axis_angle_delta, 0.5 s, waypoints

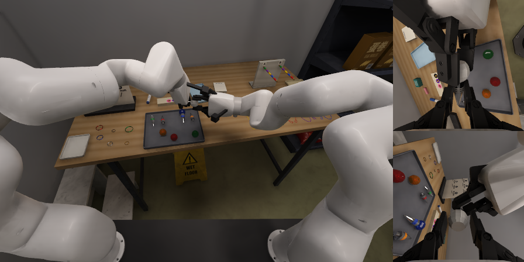R 548 -11 180, 18 98 -4, 10 2 99, 43. L 548 42 195, 39 -19 -90, -90 14 -41, 19. Camera -24 0 644, 66 0 -75, -1 -100 0

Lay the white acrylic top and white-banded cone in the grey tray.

right position: -0.4 -2.1 0.0; gripper: 4.7
left position: 0.3 1.1 -0.3; rotation: -0.19 0.19 0.96 2.5; gripper: 0.0
